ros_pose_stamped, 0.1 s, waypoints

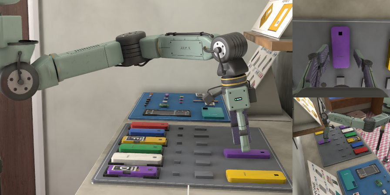R 840 -151 47, 19 -2 -98, -13 -99 0, 61. Base. Camera 551 -1239 369, 3 98 -19, 100 -3 1
pose: {position: {x: 0.8398, y: -0.1505, z: 0.0469}, orientation: {x: 0.993, y: -0.064, z: 0.095, w: 0.006}}
gripper: {position: 0.0615}
base: {forward: 0.0000, left: 0.0000, turn_left: 0.000}

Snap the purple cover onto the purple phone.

pose: {position: {x: 0.8398, y: -0.1493, z: 0.0377}, orientation: {x: 0.994, y: -0.053, z: 0.095, w: 0.005}}
gripper: {position: 0.0534}
base: {forward: -0.0002, left: 0.0006, turn_left: 0.000}
